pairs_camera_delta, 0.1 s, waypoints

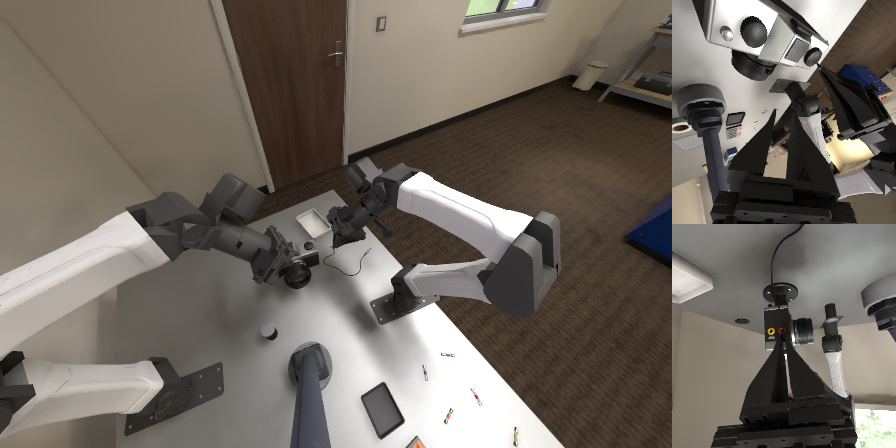R 4 55 608, -70 59 40, 35 78 -52, 5. L -100 74 510, 66 45 60, 58 -81 -3, 20. Camera 640, 0 -63 -77

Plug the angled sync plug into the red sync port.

R: position x=-5 y=-2 z=+2 grip=-5 | L: position x=+1 y=+1 z=+1 rotation rx=-0.1 ry=-0.1 rz=+0.1
